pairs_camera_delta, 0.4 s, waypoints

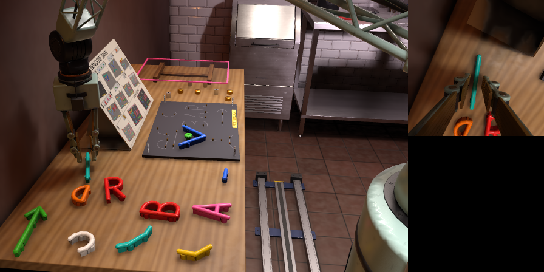R -362 52 1218, -2 88 48, 97 -10 22, 30. Base. Camera 694, 2 -88 -48

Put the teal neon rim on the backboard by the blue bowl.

position x=+0 y=+22 z=+13 rotation rx=+0.1 ry=-0.4 rz=-0.2 | base forward=+0 left=+0 turn_left=+0.0
